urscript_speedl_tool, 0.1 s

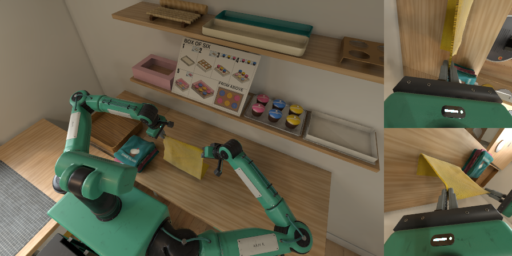R 62 800 527, -46 80 40, -89 -43 -15, 5. L -155 795 651, 19 96 19, -44 25 -86, 3. Base. Camera 1091, 0 75 66, 100 0 0

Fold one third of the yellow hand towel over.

speedl(in_tool([0.111, 0.006, 0.072, -0.07, 0.24, 0.07]), a=5) # right
rq_move(239) # right
speedl(in_tool([-0.008, 0.108, 0.076, -0.28, 0.01, 0.01]), a=5) # left
rq_move(248) # left
set_base([0.000, 0.000, 0.00])
